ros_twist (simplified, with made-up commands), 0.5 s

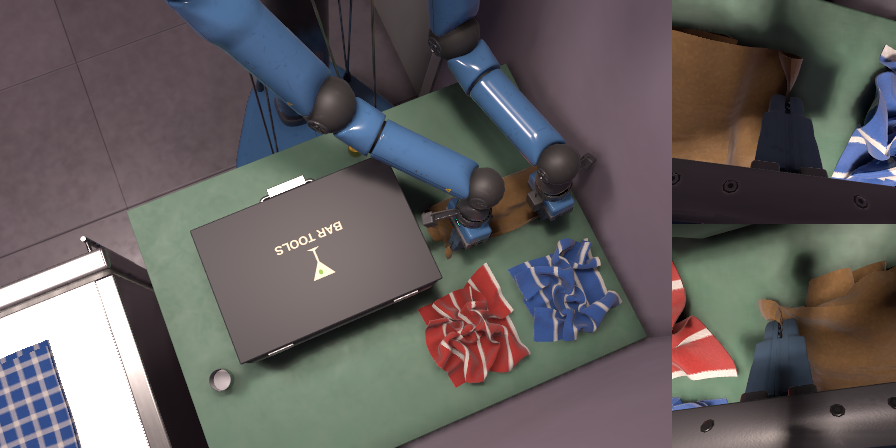R 527 131 23, 23 -13 -96, -97 -2 -23, 2. L 535 336 23, 22 12 -97, 97 2 23, 2. Base. Camera 674 -210 1339, -21 8 -97, 37 93 0

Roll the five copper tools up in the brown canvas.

right_twist: {linear: {x: 0.000, y: 0.000, z: 0.002}, angular: {x: 0.00, y: -0.01, z: 0.00}}
right_gripper: {position: 0.017}
left_twist: {linear: {x: 0.002, y: -0.001, z: 0.000}, angular: {x: 0.00, y: 0.00, z: 0.00}}
left_gripper: {position: 0.017}
cmd_vel: {linear: {x: 0.000, y: 0.000}, angular: {z: 0.000}}
